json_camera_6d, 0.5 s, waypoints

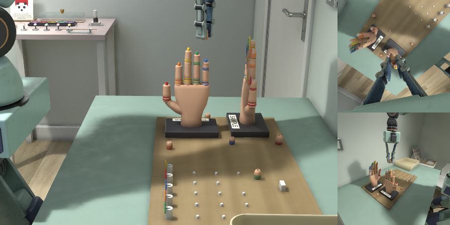R 88 -204 1256, 0 94 35, -57 29 -77, 16. Base. Camera 546, 0 -94 -35
{"arm": {"position": [0.088, -0.204, 1.256], "rotation": [0.825, 0.201, -0.528, -0.565, 0.291, -0.772], "gripper": 0.016}, "base": [0.000, 0.000, 0.000]}

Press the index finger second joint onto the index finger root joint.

{"arm": {"position": [0.039, -0.204, 1.283], "rotation": [0.993, 0.045, -0.109, -0.118, 0.349, -0.930], "gripper": 0.000}, "base": [0.000, 0.000, 0.000]}
